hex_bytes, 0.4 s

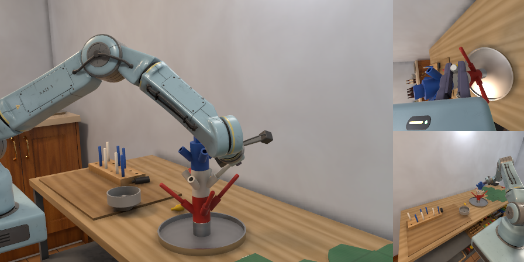R 97 290 1054, 24 51 82, 47 68 -56, 10. Base. Camera 521, 0 20 98, 100 3 0

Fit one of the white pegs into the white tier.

7E77F47F78038157FEFFF800800800
